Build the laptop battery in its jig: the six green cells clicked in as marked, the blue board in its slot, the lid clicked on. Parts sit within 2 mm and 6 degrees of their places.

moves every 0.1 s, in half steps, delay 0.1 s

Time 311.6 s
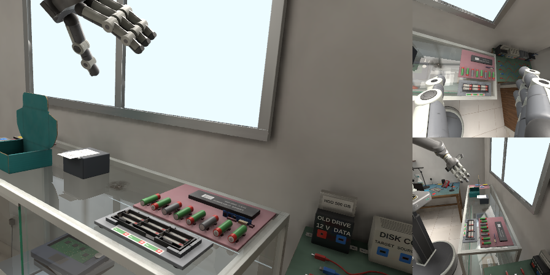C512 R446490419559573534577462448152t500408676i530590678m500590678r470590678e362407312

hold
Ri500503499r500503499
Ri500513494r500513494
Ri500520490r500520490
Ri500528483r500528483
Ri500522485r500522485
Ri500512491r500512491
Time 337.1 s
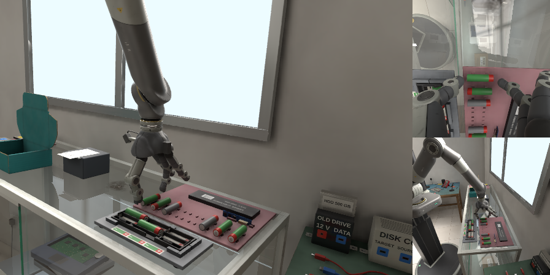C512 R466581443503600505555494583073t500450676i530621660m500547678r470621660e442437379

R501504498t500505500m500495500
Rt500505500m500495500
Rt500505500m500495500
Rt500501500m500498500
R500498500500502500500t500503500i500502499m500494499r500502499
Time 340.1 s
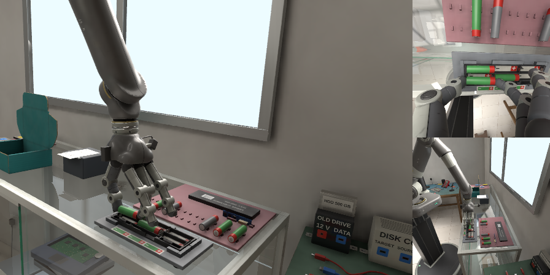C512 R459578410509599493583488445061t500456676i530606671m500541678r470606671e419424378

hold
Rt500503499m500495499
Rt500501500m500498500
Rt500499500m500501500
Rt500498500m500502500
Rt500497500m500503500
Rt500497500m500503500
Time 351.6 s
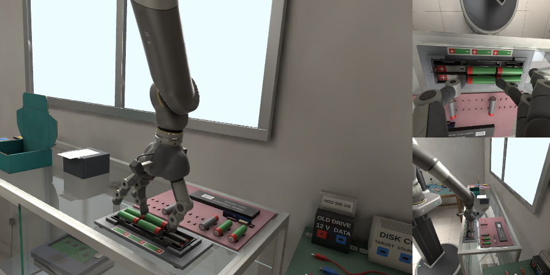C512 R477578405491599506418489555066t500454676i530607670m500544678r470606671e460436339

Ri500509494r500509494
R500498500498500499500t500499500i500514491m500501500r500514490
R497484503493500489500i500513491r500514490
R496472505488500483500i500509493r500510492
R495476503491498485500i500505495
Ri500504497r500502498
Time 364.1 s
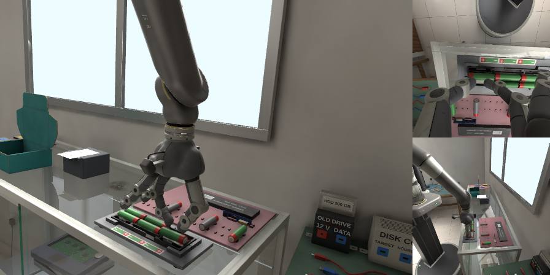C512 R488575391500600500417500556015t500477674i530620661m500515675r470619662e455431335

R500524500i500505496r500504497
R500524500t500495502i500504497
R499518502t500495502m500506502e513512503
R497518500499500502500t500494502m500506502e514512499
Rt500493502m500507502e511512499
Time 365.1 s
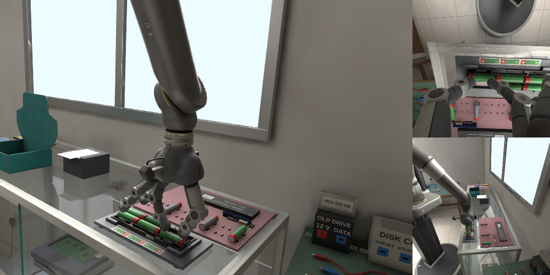C512 R488577391501600500419501558033t500471675i530625657m500527677r470624658e457433336

R533468514502554501500t500485499m500522499
R549474519503566500500t500499500m500499500
R562488522504576501500t500506501m500490501
R574496527504582501500m500490501
R578498531504582501500t500503500
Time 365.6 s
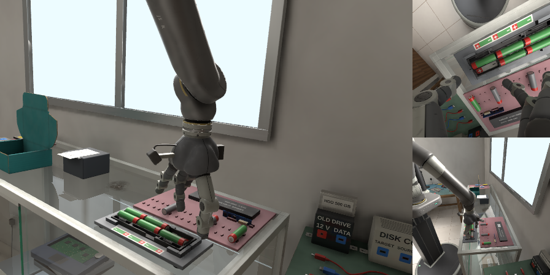C512 R497572394500600502454499589091t500443676i530625657m500558678r470624658e456432338

R578498531503580500500
R574500527503578500500
R563504524504570498500t500501500
R553508520504560498500
R535514514503544500500
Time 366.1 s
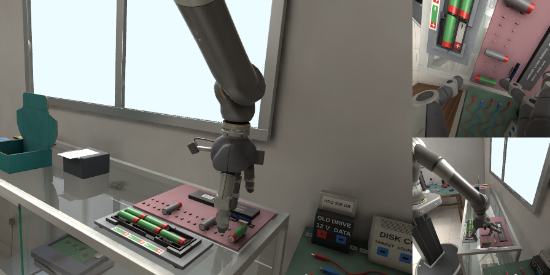C512 R519572403502600504534495594080t500447676i530625657m500551678r470624658e462440348

R518520507501528498500
R506514502501512498500
hold
hold
R498500499
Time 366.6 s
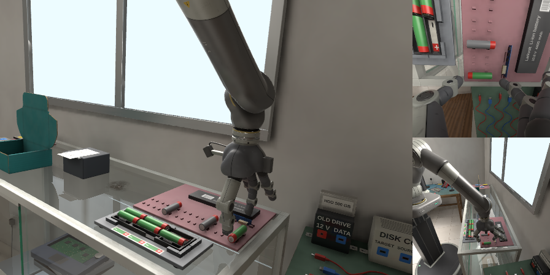C512 R524576405503600505556494583080t500447676i530625657m500551678r470624658e464443351

hold
hold
hold
R501516498t500505500m500495500
R503530500
R503536500t500505500m500495500
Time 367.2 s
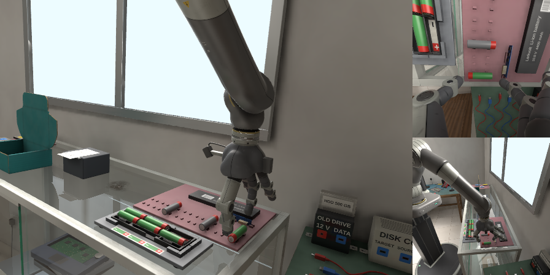C512 R524576405503600505555494583080t500447676i530625657m500551678r470624658e465444351

R502530501498500499500t500505500m500495500
R498518499t500505500m500495500
Rt500505500m500495500
Rt500505500m500495500
Rt500501500m500495500
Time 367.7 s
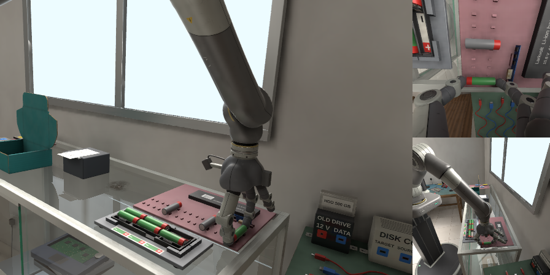C512 R524583404503600504555494583064t500455676i530625657m500542678r470624658e467447353

Rt500502499i500499501m500496499r500500499
R502498501500498500500t500504499i500493506m500494499r500497503
R500488500502488501500r500495504
R498476499502476501500t500505499i500492506m500494499r500495504
R488462495503460500500i500492506r500495504
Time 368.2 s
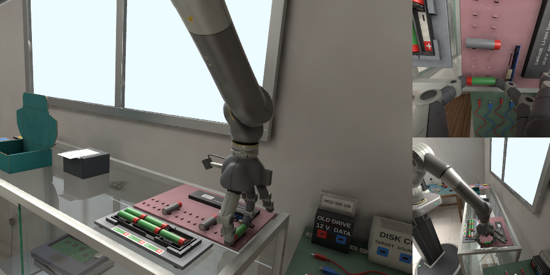C512 R524582404503600505552494585062t500456676i530620661m500541678r470620661e467447352

R475454493503444500500i500492506r500494504
R460464488502432501500i500492505e491476451
R449480484502424501500i500493504r500496503
R437492482503420503500i500495503r500495503
R428496480503418503500
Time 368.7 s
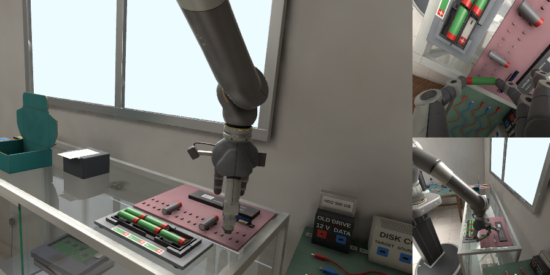C512 R516573402499600508500492600061t500456676i530608669m500541678r470612667e464441341

R426500480502418501500
R431502480502420501500r500497502
R439504483503428503500
R450504485503440503500
R465508489502458501500
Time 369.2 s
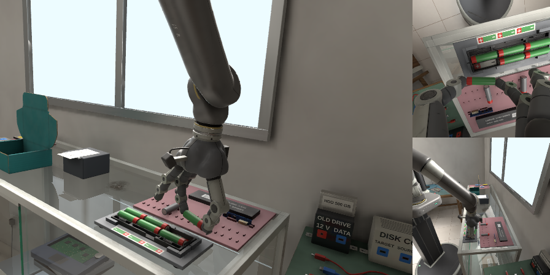C512 R497573397493599507431490572061t500456676i530606671m500541678r470606671e462437331

R477512494500476500500
R487510500
hold
R500500500500500503500
hold
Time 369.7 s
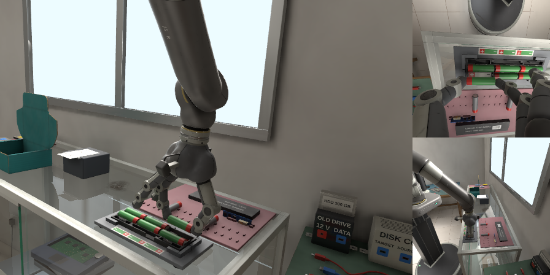C512 R491575395491599506417489555061t500456676i530606671m500541678r470605671e462437330

hold
R498506499500502500500
R496514499
R497516500
R500514500
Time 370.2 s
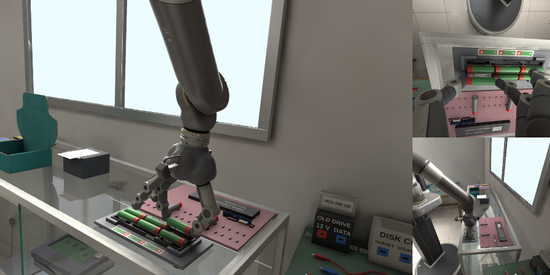C512 R491577395490599507418488556061t500456676i530606671m500541678r470605671e463438330

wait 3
Rt500503500m500495499
R500500500t500501500m500498500
Rt500499500m500501500
Rt500498500m500502500
Rt500497500m500504500
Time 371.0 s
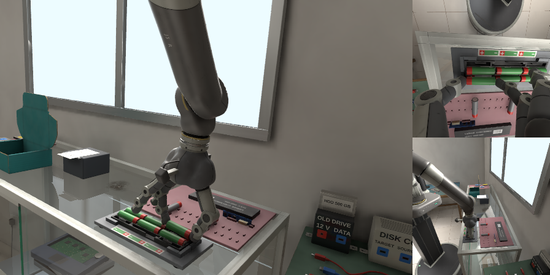C512 R491578395490599507418488556062t500456676i530606671m500541678r470605671e464439330

Rt500497500
hold
Rt500499500i500508495r500509494
R500498500497500497500i500513491m500501500r500514490
R499484502492500488500i500514490r500514490
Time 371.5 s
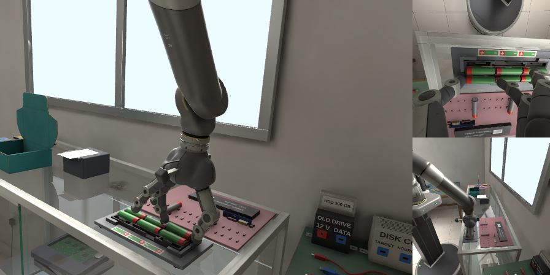C512 R491578395490599507418488556069t500453676i530607670m500545678r470607670e464439330

R496470505488498483500i500511492r500511492
R495476506491498485500i500507494r500507494
hold
Ri500502498r500503497
hold
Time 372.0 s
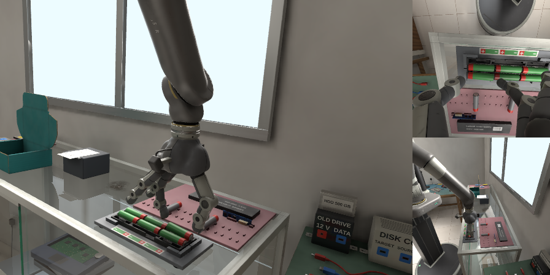C512 R491574396500600500417500555069t500453676i530623658m500545678r470621660e457433337

Rt500504500m500496500r500504496
Rt500512500m500488500r500503497
Rt500512500m500488500
Rt500512500m500488500
Rm500494500
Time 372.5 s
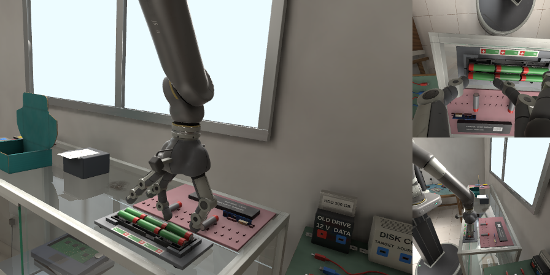C512 R491574396500600500417500555050t500462676i530624657m500535678r470621660e457433337

Rt500508498i500498502m500487497r500502498
Rt500503500i500501500m500497500r500504496
Rt500505499i500500501m500493498r500504496
Rt500515496i500496503m500479493r500501499
Rt500502500i500499500m500497500r500505496
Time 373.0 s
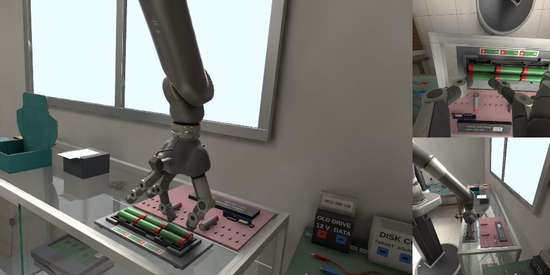C512 R491574396500600500417500555030t500471675i530624658m500524677r470620661e457433337

Rt500510497i500497503m500486496r500502498
R498510499t500495502i500503497m500512504r500505496
R498520499r500505496
R500526500r500505496
R500524500i500505496m500508503
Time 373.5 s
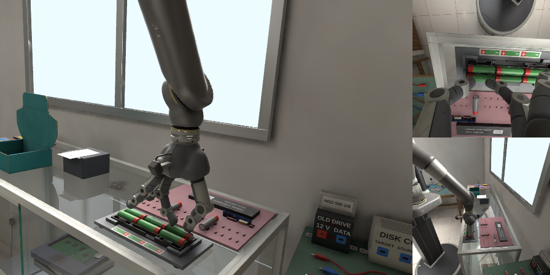C512 R491577396500600500417500555020t500475674i530620661m500519675r470623659e458434337

R498520499t500495502i500505496m500509503r500501499
Rm500510504r500501499
Rt500493503m500511504r500502498
Rm500512504
R498512499t500488504m500517504
R498498499498500506500t500477503m500528503
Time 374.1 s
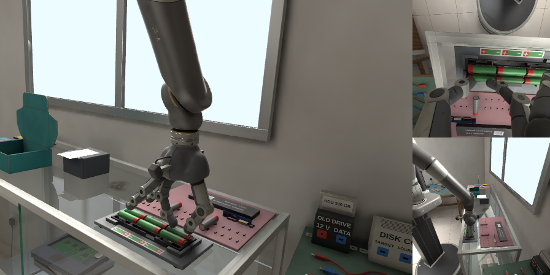C512 R491578396501600500417501555022t500476674i530625657m500521676r470623659e459435339

R505484504495502506500t500464501m500540501
R528474523491502508500t500464499m500545497r500503497
R550468546487500510500t500479499m500521498
R569480561486500511500t500492499m500503499
R578492566486500511500m500492501
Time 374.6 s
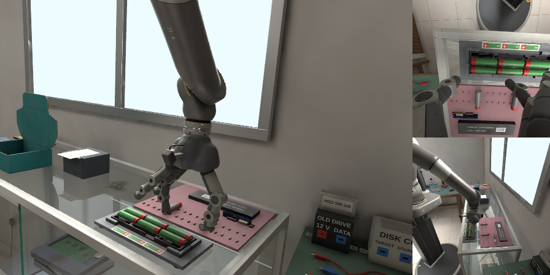C512 R496573400495600493417500556104t500439676i530625657m500567677r470623659e462438342

R573498565486500511500t500501500
R566500559488502508500
R562500554488502505500
R556502546488500505500m500499500
R548506542491500505500
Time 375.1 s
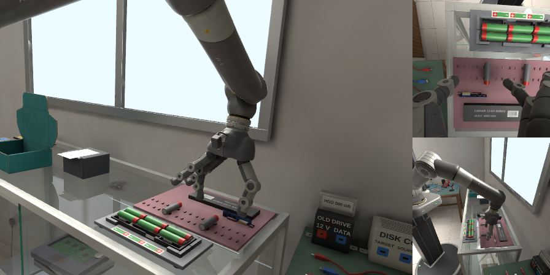C512 R515571417485597481417498556097t500439676i530625657m500559678r470622659e472458361

R545506537491500505500
R534512528492500504500
R519522518495500503500
R509520508
R504508501498500499500
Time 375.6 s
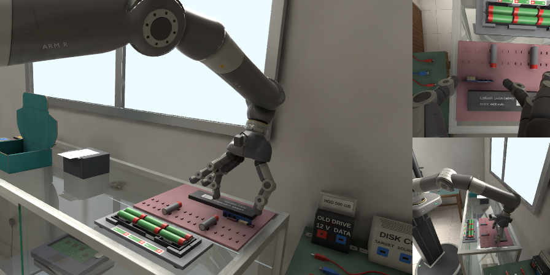C512 R525575425479594473418498557097t500439676i530625657m500559678r470622659e473479377

hold
hold
hold
hold
R500500500
hold
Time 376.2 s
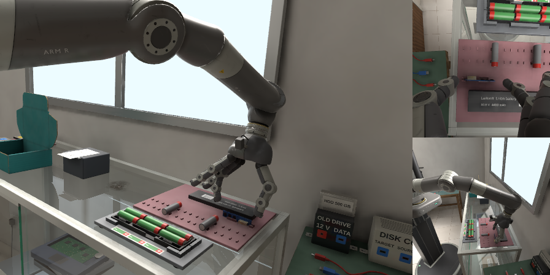C512 R525576426479594473418498557097t500439676i530625657m500559678r470622659e473481378

hold
R503514500
R506528499500498500500
R503534500
R502528501
R500516500
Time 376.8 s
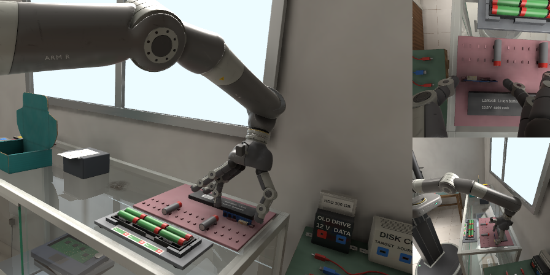C512 R526581426479594472417498556097t500439676i530625657m500559678r470622659e473484379

hold
hold
hold
Rt500505500m500495500r500502498
hold
Rm500495500
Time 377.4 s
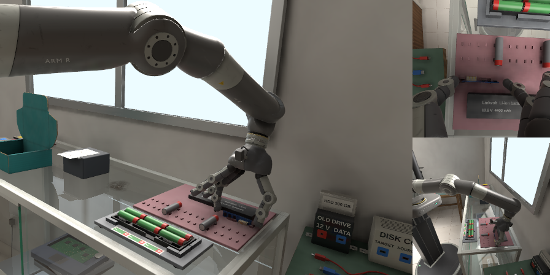C512 R526583426480594472417498556096t500439676i530625657m500558678r470622659e474486379

Rm500495500
Rm500495500
Rt500502500m500495500
Rt500504500m500495500
Rt500505500m500495500
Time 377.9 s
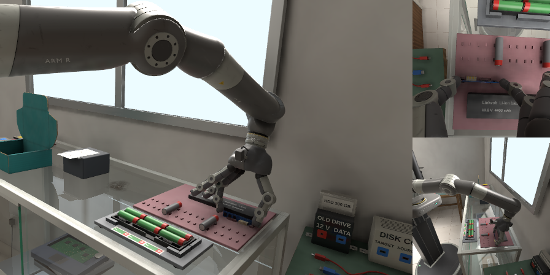C512 R526583426480594472417498556084t500443676i530625657m500550678r470621660e474486379

Rt500501500m500499500
Rt500503500i500498501m500494500r500502498
R500490500i500495505r500498502
R500472500t500504500i500493506m500493500r500496503
R489458494t500505500i500492506r500495504e502464481
R471456484i500492506e501438467
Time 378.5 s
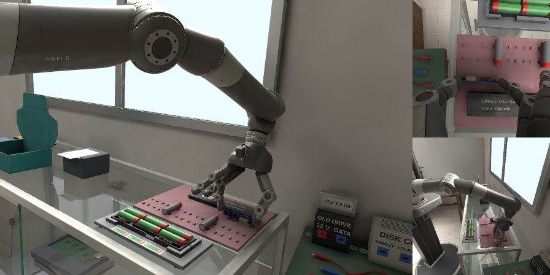C512 R526580426480594472417498556080t500445676i530620661m500548678r470619662e473484379

R452462474i500493505r500495504
R433476465i500492505m500493499
R419488460r500498502
R409494454i500495503
R401496450
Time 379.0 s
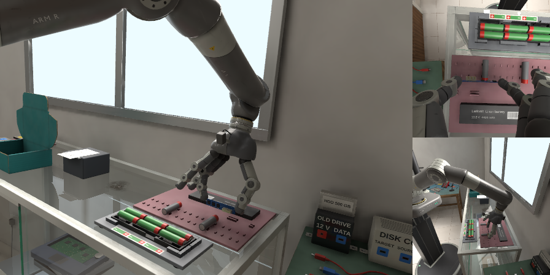C512 R514572420480594473417499556080t500445676i530609668m500548678r470613667e471463367

R398496448
R398496448e474440453
R401498450
R410500455
R430506466
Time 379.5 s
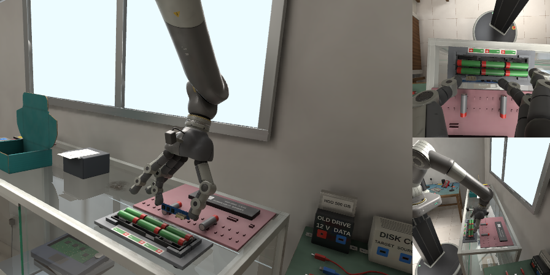C512 R484571405481594473417499556080t500445676i530606670m500548678r470611668e464444355

R452512476
R473522486
R488526493
R497518497
R500506500
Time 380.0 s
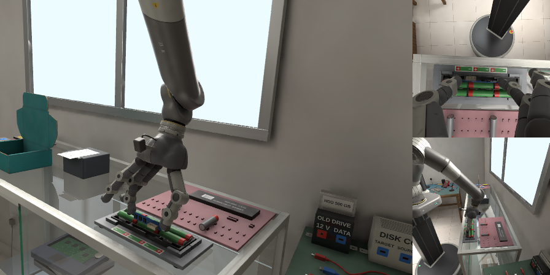C512 R472575399480594473417499556080t500445676i530606670m500548678r470611668e462440352

hold
hold
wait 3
R499506502
R497514503
R497514503
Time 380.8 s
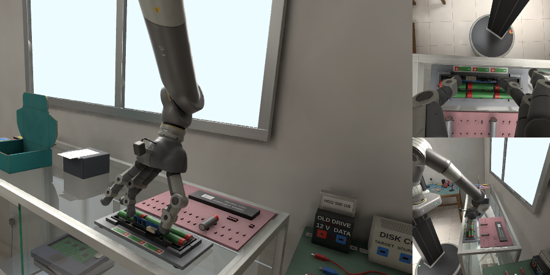C512 R472577399480594472417498556080t500445676i530606670m500548678r470611668e462441353

R499510502
R500506500
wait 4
Rt500502500m500497500r500501499
Rt500499500m500499500r500501500
Rt500498500m500501500
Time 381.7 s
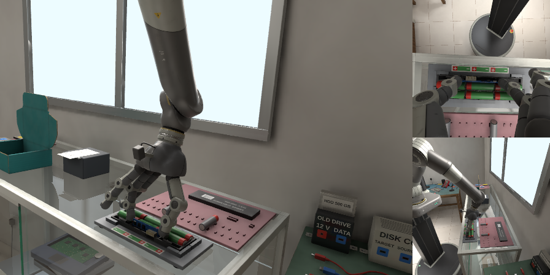C512 R472579399480594472417499556080t500445676i530606670m500548678r470611668e463443354

Rt500497500m500503500r500501499
Rt500496500m500504500
Rt500496500r500498502
Rt500495500
Rr500499501
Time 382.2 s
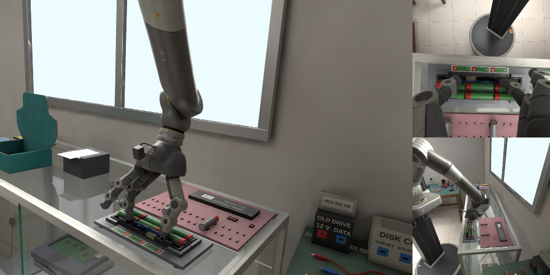C512 R472579399480594472417499556085t500443676i530606670m500552678r470611668e463443354

R500492500t500496500r500501499
R500474500t500496500
R500460500t500499500i500503498m500503500r500503498
R500456500t500503500i500511493r500506496
R501466498i500514491r500513490
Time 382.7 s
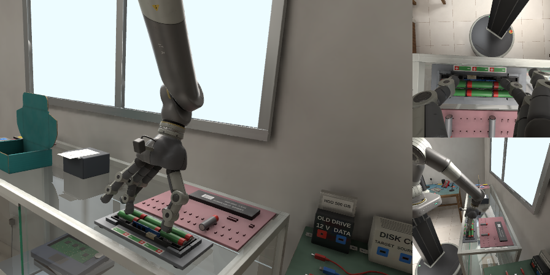C512 R472575399480594473417498556091t500439676i530606670m500553678r470608671e461440352

R500484500i500513490
Ri500508493r500509492
R500500500i500505495r500509493
Rr500508493
Rr500505496
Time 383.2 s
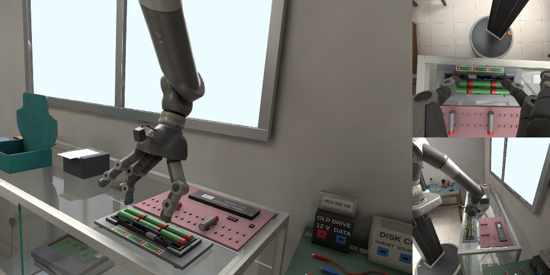C512 R472570399480594473417498556090t500442676i530622659m500555678r470618663e459437351

Ri500501499r500502498
Rt500499500i500499501m500502500r500499501
Rt500490503i500491508m500510502r500491507
Rt500478503i500479515m500520502r500486511
Rt500470500i500471518m500530500r500477515
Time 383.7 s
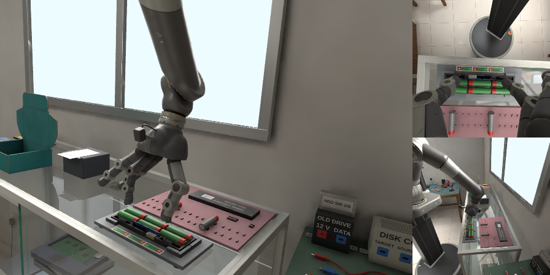C512 R472570399480594472417498556095t500440677i530622659m500558679r470621660e459437351

Rt500478499i500475514m500521499r500478513
Rm500514498
Rt500492498m500506498r500490504
Rm500504499r500494502
hold
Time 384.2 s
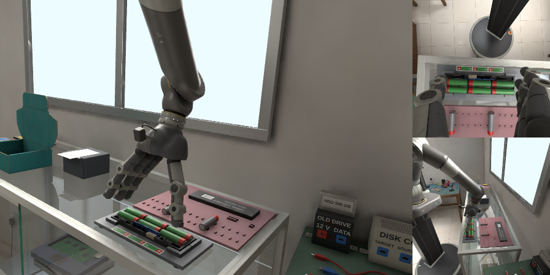C512 R472570399480594472417498556152t500412678i530592677m500588679r470595677e459437351

R503500505501504498500t500507499i500491500m500492500r500491500
R513498513500512497500t500512500i500487500m500488500r500488500
R527494527499526494500i500489500m500489500r500489500
R541492541502540491500t500509499i500489499m500490499r500490499
R552492553503550487500t500507499i500489499m500489499r500489499
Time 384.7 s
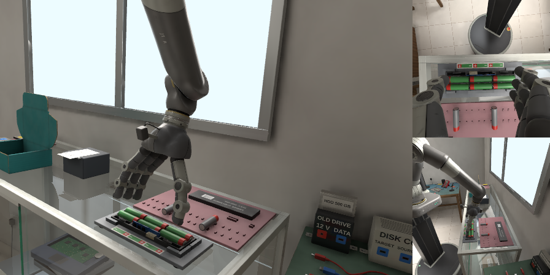C512 R475569402479594475423500564138t500418677i530579678m500579679r470579679e459438352

R559490561503556484500t500507500i500489500m500489500r500489500
R560492565503560484500t500507500i500488500m500488500r500488500
R560494565504560485500t500507499i500487500m500487500r500487500e513524521
R562498563504560485500t500508499i500488500m500488500r500488500
R562502563503560484500t500509499i500489500m500489500r500489500
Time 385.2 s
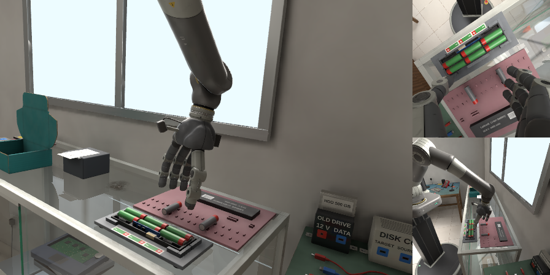C512 R491567419482597487467506594110t500428676i530561678m500561678r470562678e462443358

R562506566503560484500t500509500i500495500m500495500r500495500
R559510567504560483500t500510500i500496500m500496500r500496500
R560514562504560483500t500511500
R557516560504562483500t500501500
R548516552503556484500t500501500i500498500m500497500r500497500
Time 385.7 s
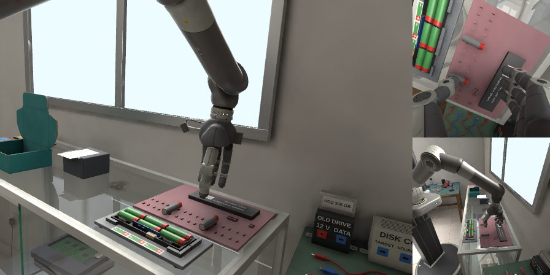C512 R508569437491600497525505597087t500441676i530551678m500551678r470552678e463451369

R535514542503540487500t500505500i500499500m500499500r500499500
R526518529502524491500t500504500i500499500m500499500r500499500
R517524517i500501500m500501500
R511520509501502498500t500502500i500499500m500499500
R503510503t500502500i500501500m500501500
